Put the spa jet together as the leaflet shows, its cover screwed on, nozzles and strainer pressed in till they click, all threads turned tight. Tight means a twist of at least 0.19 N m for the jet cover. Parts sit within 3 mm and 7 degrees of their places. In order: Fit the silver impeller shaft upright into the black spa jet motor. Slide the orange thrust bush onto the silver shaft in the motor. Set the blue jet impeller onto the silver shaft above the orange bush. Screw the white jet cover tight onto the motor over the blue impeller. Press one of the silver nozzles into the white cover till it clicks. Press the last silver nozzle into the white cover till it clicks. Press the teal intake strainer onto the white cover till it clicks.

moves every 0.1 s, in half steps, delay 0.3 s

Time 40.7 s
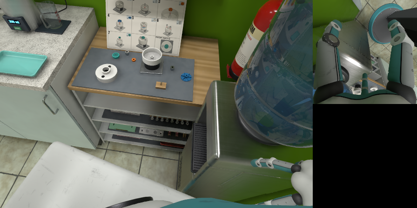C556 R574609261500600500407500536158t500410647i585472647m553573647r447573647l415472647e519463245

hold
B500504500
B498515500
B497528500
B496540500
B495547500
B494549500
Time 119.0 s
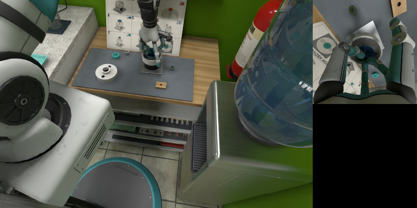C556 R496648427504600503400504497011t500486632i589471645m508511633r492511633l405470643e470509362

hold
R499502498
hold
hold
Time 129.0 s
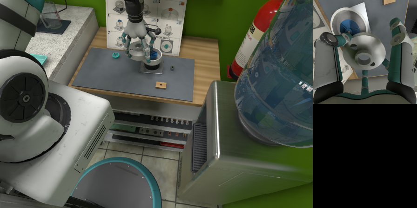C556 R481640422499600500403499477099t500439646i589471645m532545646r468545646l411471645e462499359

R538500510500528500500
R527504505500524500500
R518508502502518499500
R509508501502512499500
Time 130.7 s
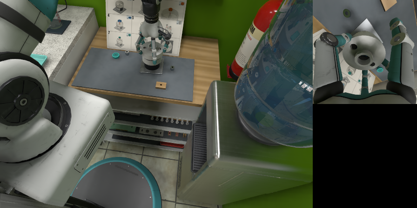C556 R495644427500600500401500515099t500439646i589471645m531546646r467545646l411471645e470507361

R501506497
R501506497500502500500
hold
R501500497
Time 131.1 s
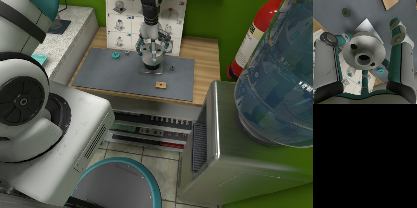C556 R495646427500600500401500515099t500439646i589471645m532545646r467545646l411471645e471509361

hold
R501498497
R501498497501504502500
R501498497501522502500
R502498499501546502500
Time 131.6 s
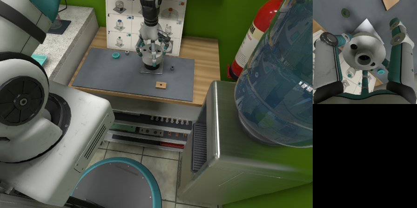C556 R495647427501600500401501516099t500439646i589471645m532546646r468546646l411471645e471509362

R502498499501572502500
R502500499501592502500
R502500499501600502500
R504498499501600502500
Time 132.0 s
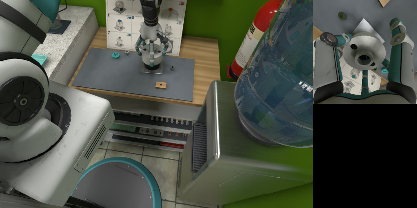C556 R495647427500600500406500533099t500439646i589471645m532546646r468546646l411471645e471509362

R504498499501600502500
R504500499503602501500
R503500497502602499500
R503498497500602500500
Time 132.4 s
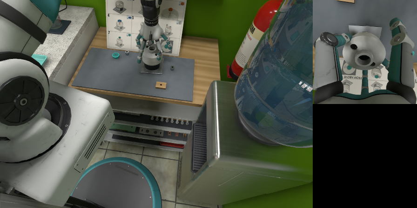C556 R496647427500600500452500588099t500439646i589471645m532546646r468546646l411471645e471510362

R503498497503602501500
R503500497502600499500
R502498495502602499500
R502498495502604499500
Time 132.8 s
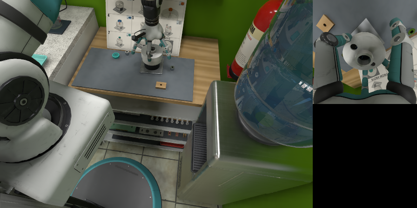C556 R496648427500600499529501596099t500439646i589471645m532546646r468546646l411471645e471511362

R502500495502596499500m482478493
R502498495502584499500
R502498495502570499500
R501498496499556498500
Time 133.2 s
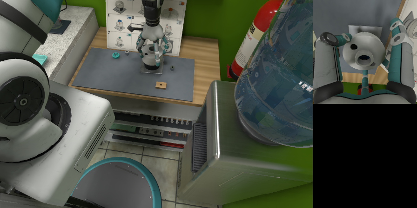C556 R496648427500600499588501547099t500439646i589471645m532545646r468546646l411471645e471511362

R501498497499540498500
R501498497501526497500
R501498497501518497500m480479494r515475494
R501498497499514498500
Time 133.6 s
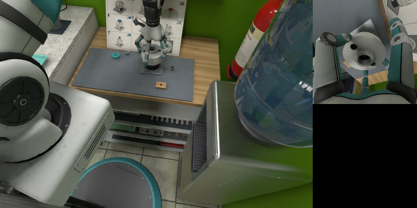C556 R497648427499600499600501494099t500439646i589471645m533545646r469546646l411471645e472510362

R501498497499510498500
hold
Rm477480493r512474493
hold
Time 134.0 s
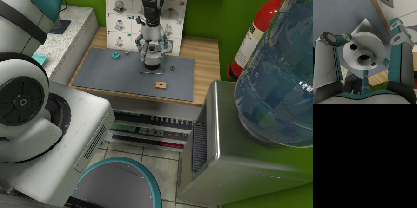C556 R497648426500600499598500480099t500439646i589471645m535544646r470546646l411471645e472510362

Rt500527495m481483495r510479495
Rt500524497i502500499m483485497r509482497l498500500
Rt500510502i508498495m492495502r502491502l492498496
Rt500492504i513496492m504511504r489509504l487496492
Rt500475501i516495490m516525501r482519502l487496492
R501502497500504500500t500474498i516495489r481524498l487496491
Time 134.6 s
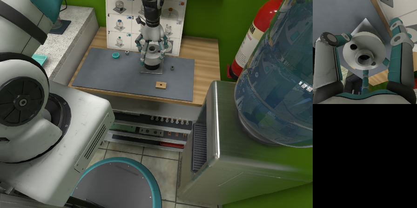C556 R497648426500600500598500480099t500439647i590471645m535545647r470547646l409471644e472510362

Rt500484497i511496491m511514497l490497493
Rt500493498m506508497r493509497l492497493
Rt500496499i503499497
Rl497499497
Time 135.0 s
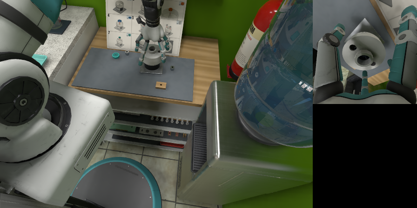C556 R497648427500600500598500478151t500415648i609465633m548567649r452567649l394466635e472510362

Rt500498500
R501492497t500508500m499498500r502498500
R501480497t500512500m496495500r504495500
R499464496t500511500m495492500r506493500
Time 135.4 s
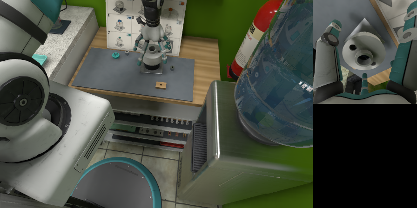C556 R497648427500600500597500477158t500409647i613463629m553573647r447572647l388463629e472510362

R499450496500496500500t500509500m494492500r506492500
R492450503500488500500t500506500m494492500r506492500
R481464511500480500500t500505500m494491500r506492500
R468482516499472498500t500504500m494491500r506491500
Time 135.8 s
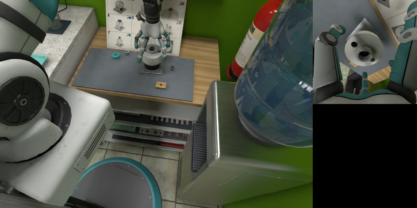C556 R497641426500600500598500479142t500423647i613463629m547565647r453564647l387463629e471505360

R460494523501468497500t500505500m494491500r506491500
R453504528501466497500t500506500m494492500r506491500
R449514529502466499500t500507500m493491500r506491500
R445520529502466499500t500508500m493491500r507491500
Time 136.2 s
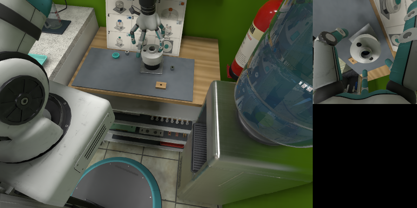C556 R491636429501600500600499495123t500429647i613463629m540555647r460555647l387463629e468503359

R445524529502466499500t500508500m493491500r507491500
R445526531502466499500t500508500m494491500r507491500
R447530530502466499500t500508500m493491500r507491500
R449532529502466499500t500508500m493491500r507491500
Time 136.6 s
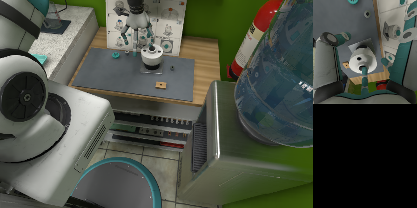C556 R478641437502600501597498525096t500439647i613463629m531543647r469543647l387463629e460508364

R454534525502466499500t500509499m493490499r507490499
R461534521504470499500t500510499m493490499r507490499
R468532516504476501500t500511500m493490500r507490500
R479528512503480501500t500511500m493491500r507490500
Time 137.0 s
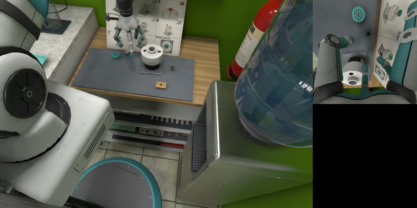C556 R467647444503600502588497547074t500448647i613463629m524534647r476534647l387463629e455514368

R488522507500484500500t500511500m497496500r503496500
R494518502500488500500t500511500m497496500r503496500
R500514500t500511500
R501510497t500501499m499498499r502498499
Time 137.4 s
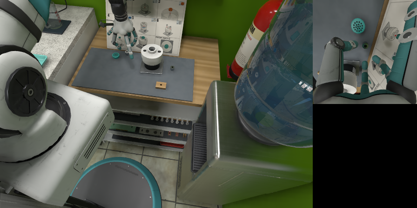C556 R461655447502600504578496562047t500462647i613463629m516523647r484522647l387463629e452521371

R501504497t500503498i497501503m497495498r503495498l503501503
Rt500503500i500499500m500499500r500499500l500500501
Rt500503501i500500499r499501501
Rt500502501i501500499r499502501
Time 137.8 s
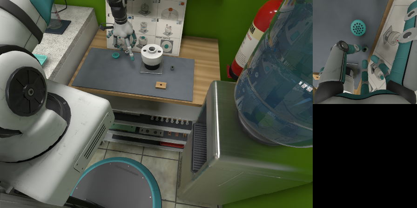C556 R460658448502600504576496565036t500471646i613463629m515520646r486520646l387463629e451524372

Rt500501500m499499500r501500500
Rt500502500m500501500r500501500l498499498
R501502497
R501508497
R501516497l500500499
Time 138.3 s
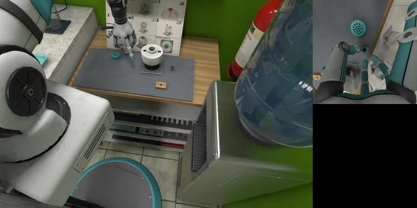C556 R460658448502600504576496565032t500474646i613463629m514519646r486519647l389464631e451524372

R501524497
R503528497
R502524499
R502520499l500500501
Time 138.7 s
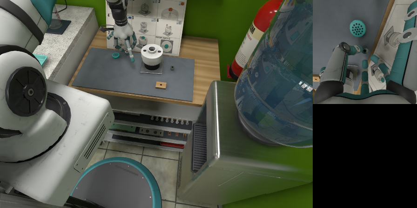C556 R461662448502600504576496565033t500476646i613463629m514520647r486520647l388463630e452527373

R501512497
R501506497l500500501
hold
hold
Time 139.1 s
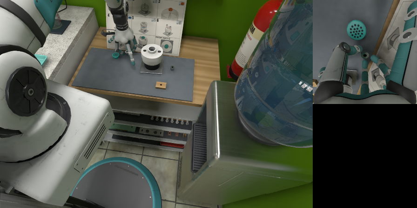C556 R461667448502600504576496565033t500476646i613463629m514520647r486520647l387463629e452531374

Rl499500499
hold
Rt500503500m498497500r502497500
Rt500505500m497496500r503496500
Rm497496500r503495500
Rt500505500m497496500r503495500
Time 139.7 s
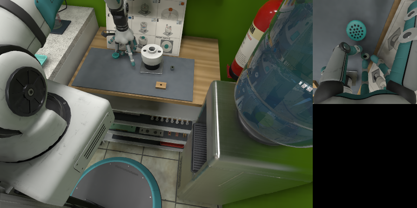C556 R461667448502600504576496565033t500476646i613463629m514520647r486520647l389464631e452532374

Rt500505500m497496500r503495500
Rt500505500m497496500r503495500
Rt500501499m499499499r501499499
Rt500509495i498501502m495493495r506492495l500500499
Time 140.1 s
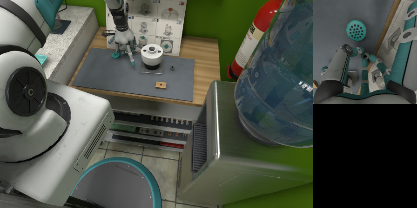C556 R461667448502600504576496565020t500482647i613463629m511515647r490514647l389464631e452532374

Rt500519488i494502505m490486490r511486489l502501502
Rt500525482m486481485r514481484l505502504
Rt500524483i494502505l506502505
Ri494502505l506502505
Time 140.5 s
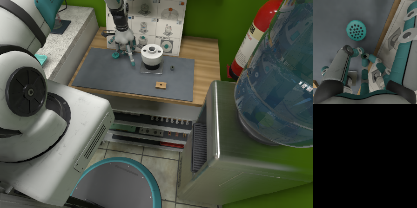C556 R461667448502600504576496565017t500483646i612464630m510514646r490513647l390464632e452532374

Rt500523484i494502505r513482486l506502505
Ri494502504l504501503
Ri494502504
R501492497i493502504
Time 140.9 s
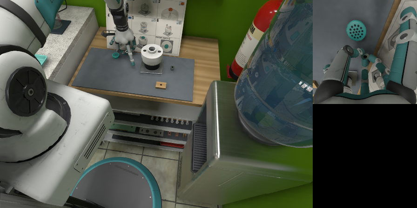C556 R461667448502600504576496565015t500485645i604466636m510514646r491512646l397467637e452532374

R501476497i493502504
R502456495502498499500i494502504
R505434492502496499500i494502503m487481486l501500500
R516418486500492500500
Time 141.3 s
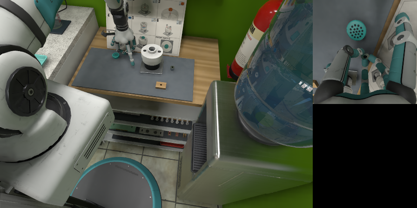C556 R461665448502600504576496565015t500485645i596469642m510514646r491512646l400467640e452530373

R532408478498488501500i498500500
R548410470498486501500i499500500l504501502
R563422462500482500500l506502503
R576438457500480500500
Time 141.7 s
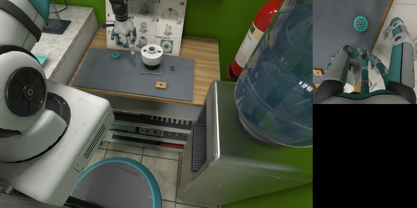C556 R463651446502600505573495568015t500485645i590471645m510513646r491513646l401468640e452519371

R585452454498480501500l505502503
R590466454498478501500l505502503
R592480454500478500500
R586494456500478500500
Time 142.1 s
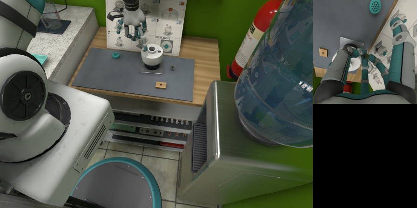C556 R478635438501600506563495578015t500485645i590471645m510513646r491513646l406469643e459504363

R575506462500480500500
R558514472499482498500
R540522481499486498500
R521524488500490500500
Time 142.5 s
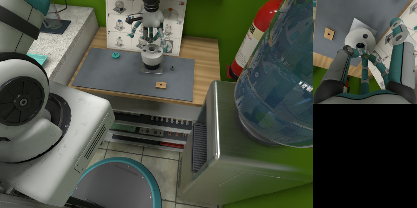C556 R499633428499600506547495588015t500485645i589471645m510513646r491513646l411471645e471500356

R509518495500496500500
R501510497
R499506498
hold
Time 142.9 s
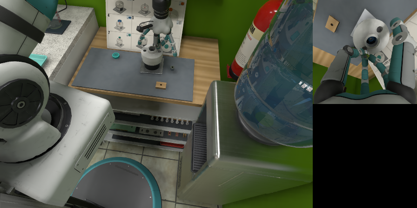C556 R505637426499600505540495592015t500485645i589471645m510513646r491513646l411471645e474502356

hold
hold
R501504497499500498500
R501510497
R502512499
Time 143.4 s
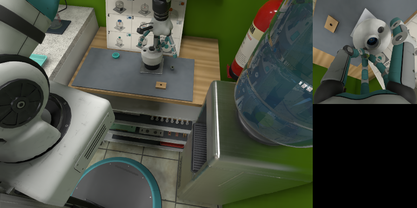C556 R505639426500600505540495591015t500485645i589471645m510513646r491513646l411471645e475504357

R502510499
R499508498
R499506498
R501506497
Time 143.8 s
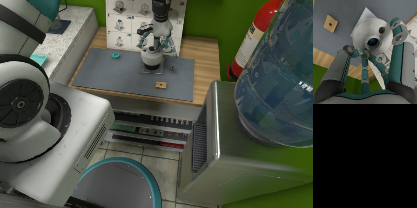C556 R505641426500600505540495591015t500485645i589471645m510513646r491513646l411471645e475506358

R501508497
R501512497
R501516497
R499518498
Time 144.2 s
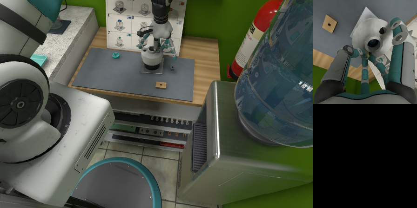C556 R505643426500600505540495591015t500485645i589471645m510513646r491513646l411471645e475507358

R499518498
R501516497
hold
hold
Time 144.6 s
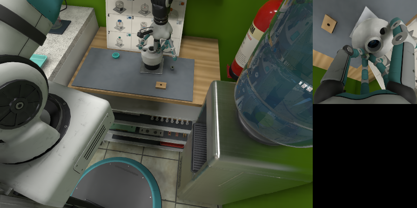C556 R505644426500600505540495591015t500485645i589471645m510513646r491512646l411471645e475508359

R501508496
R501504496
R501500497
R501496497
R501494496
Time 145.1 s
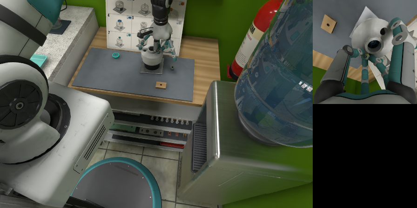C556 R505644426500600505540495591015t500485645i589471645m510513646r492512646l411471645e475508359

R501494497
R501494497
hold
hold
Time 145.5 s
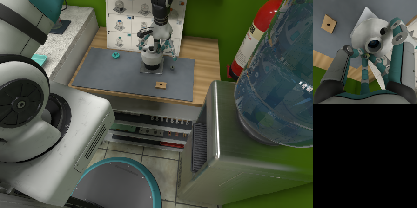C556 R505644426500600505540495591015t500485645i589471645m510513646r491512646l411471645e475507359

Rt500512493m493490494r507490494
Rt500500499m500499500r500499500
Rt500499500m500501500r500501500
Rr500501499
Rt500500499m500500499r500501499
Rm500500499r499501499
R499498498t500497499m502503499r498503500
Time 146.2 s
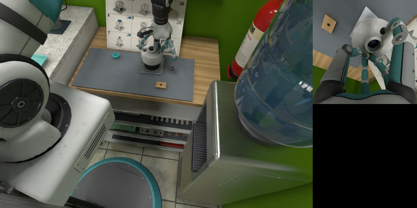C556 R505643426500600505540495591019t500482646i589471645m511515647r491514647l411471645e475507358

Rt500497500r498502500
Ri502500499r498502500l498499499
Rt500499501i511496494r498502500l488496493
Rt500499501i516495491m501501501l487496492
Rt500499501i515495490r498502501l487496492
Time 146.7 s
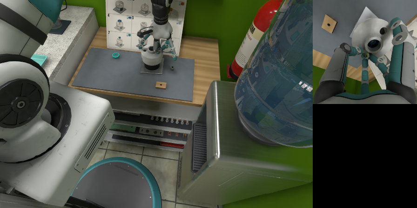C556 R505643426500600505540495591025t500479645i590471645m513517646r489516646l411471645e475507358

Rt500499501i512496491l488496491
Ri508497493l490497492
Rt500499500i505498495l495498496
R501490497t500498500m500501500r499501500l496499496
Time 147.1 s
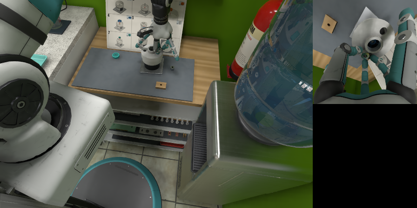C556 R505643426500600505540495591029t500478646i605466636m514519647r487518646l396466637e475507358

R501478496i503500498l497499497
R502470495500496500500i502500498
R508470493498488501500i504499496
R520478491497480499500
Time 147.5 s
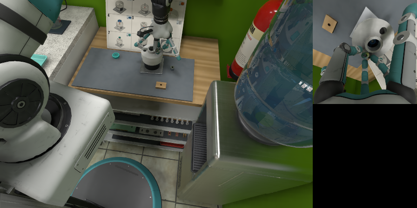C556 R505641426500600505540495591032t500476647i609464633m514519647r486519647l389464631e475505358

R534488488497474499500i502499498
R543502482498470501500
R548514480498466501500
R546528481496466499500
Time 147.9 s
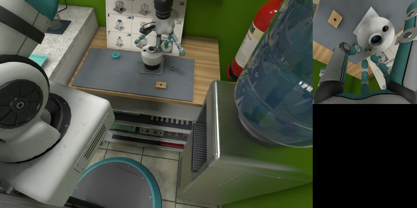C556 R508637424500600504530496595032t500476647i612464629m514520647r486520647l388464630e475503356

R541546483496468499500
R534556488497474499500
R522556490499482498500
R512550493501488497500
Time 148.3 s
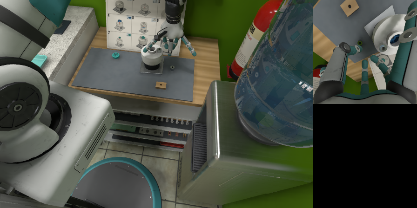C556 R519643420499600501502499600032t500476647i613463629m514520647r486520647l388464630e483510356

R505540496502492499500
R501528497500496500500
R499518498
R499510498
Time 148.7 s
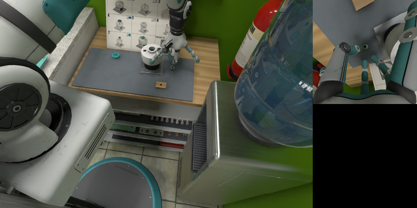C556 R523654419500600500491500600032t500476647i613463629m514520647r486520647l388464630e485517358

hold
R499500498
hold
hold
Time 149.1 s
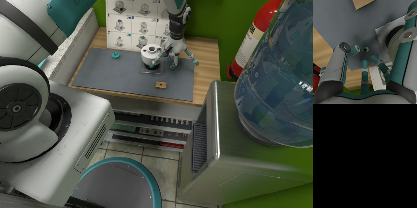C556 R523658419500600500490500600032t500476647i613463629m514520647r486520647l388464630e486521359

hold
R500506500
R500514500
R500522500
R500526500
R499526498
